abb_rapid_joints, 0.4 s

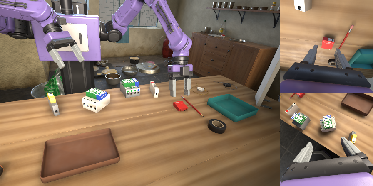R joints 118 34 82 127 70 68 30, 402 42 160, 37 44 -82, 77 -64 0, 94. L joints 151 26 -18 93 2 -37 -12, 553 484 65, 35 2 -94, -7 100 0, 58. Torso joints 624. Camera 1096 146 382, -85 25 -47, 24 97 7
T_ROB_R: MoveAbsJ [118.5,34.0,82.5,126.7,69.8,67.7,29.8], vmax, fine, tool0;
T_ROB_R: g_MoveTo 94.0;
T_ROB_L: MoveAbsJ [150.9,26.5,-17.5,93.4,2.0,-36.7,-11.8], vmax, fine, tool0;
T_ROB_L: g_MoveTo 57.8;
Set_torso [623.7];

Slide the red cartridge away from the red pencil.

T_ROB_R: MoveAbsJ [118.5,33.9,82.5,126.7,69.8,67.8,29.8], vmax, fine, tool0;
T_ROB_L: MoveAbsJ [151.2,27.7,-17.7,93.7,1.2,-34.9,-13.6], vmax, fine, tool0;
